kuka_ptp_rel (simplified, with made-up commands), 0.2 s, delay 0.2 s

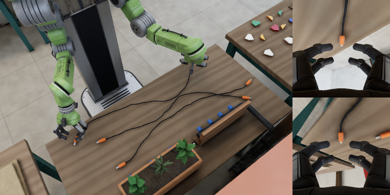R joints 20 -40 33 119 23 -103 -39, 363 -342 749, 36 -30 -89, 64 77 0, 41, tips 18 -32 134, 18 25 130, -18 25 130, -18 -25 130. L joints 13 -28 63 70 86 155 130, 349 368 750, -30 36 -88, -77 -64 0, 42, tips 18 33 134, 18 -25 130, -18 -25 130, -18 25 130. Torso joints 608. Base. Camera 883 -239 1703, -45 25 -86, 56 82 -5

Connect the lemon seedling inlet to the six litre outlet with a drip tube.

R: GRIP(35.6)
R: SET_thumb({thumb_x 0.0, thumb_y 3.4, thumb_z 0.5})
R: SET_index({index_x 0.0, index_y -2.4, index_z -0.1})
R: SET_middle({middle_x 0.0, middle_y -2.4, middle_z -0.1})
R: SET_ring({ring_x 0.0, ring_y 2.4, ring_z -0.1})
L: GRIP(35.9)
L: SET_thumb({thumb_x 0.0, thumb_y -3.6, thumb_z 0.5})
L: SET_index({index_x 0.0, index_y 2.4, index_z -0.1})
L: SET_middle({middle_x 0.0, middle_y 2.4, middle_z -0.1})
L: SET_ring({ring_x 0.0, ring_y -2.4, ring_z -0.1})
